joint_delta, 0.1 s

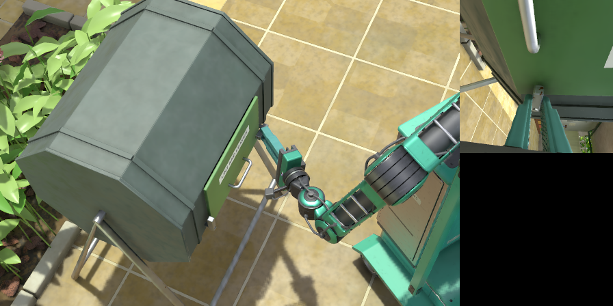R joints -103 84 -18 94 65 17 11, 603 449 164, 99 -9 -13, 11 -18 98, 14. Camera -316 1002 1822, 47 -22 -85, -51 -86 -6

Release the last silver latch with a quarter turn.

R523443526545467460571486
